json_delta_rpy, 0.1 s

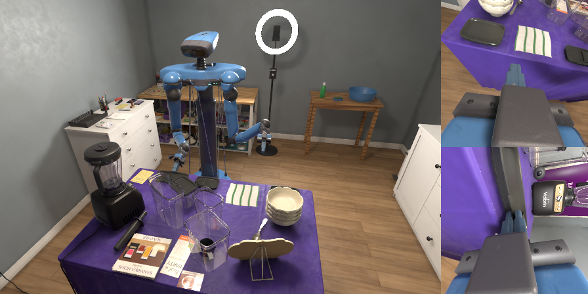R 499 -165 23, 93 -18 -31, 30 -6 95, 6. L 424 445 154, 87 -11 -48, -13 -99 0, 0. Base. Camera 1869 262 1017, -86 -6 -50, -6 100 -2

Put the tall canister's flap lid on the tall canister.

{"right": {"position": {"x": 1.0, "y": -0.2, "z": 12.2}, "rotation": {"roll": -0.7, "pitch": -3.4, "yaw": -0.5}, "grip": 0.00}}
